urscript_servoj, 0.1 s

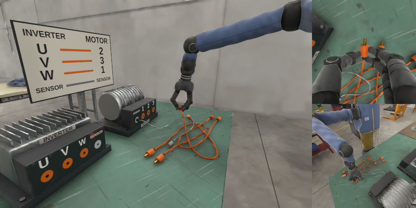R joints 112 47 -125 89 -66 6 -102, 887 -451 85, 18 -5 -98, -60 -79 -7, 12, tips 0 -19 176, 15 19 178, -15 13 178. Torso joints 618. Base. Camera 360 299 389, 67 -68 -30, -71 -70 1
servoj([1.9562, 0.8183, -2.1745, 1.5475, -1.1571, 0.1045, -1.7759])
rq_move(235)
set_thumb([0.000, -0.019, 0.176])
set_index([0.015, 0.019, 0.178])
set_middle([-0.015, 0.013, 0.178])
set_torso([0.618])
set_base([0.000, 0.000, 0.0000])

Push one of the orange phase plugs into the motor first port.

servoj([2.0173, 0.9143, -2.1298, 1.7491, -1.1124, -0.1550, -1.8183])
rq_move(255)
set_thumb([0.000, 0.010, 0.161])
set_index([0.015, -0.004, 0.168])
set_middle([-0.015, -0.010, 0.167])
set_base([0.000, 0.000, 0.0004])
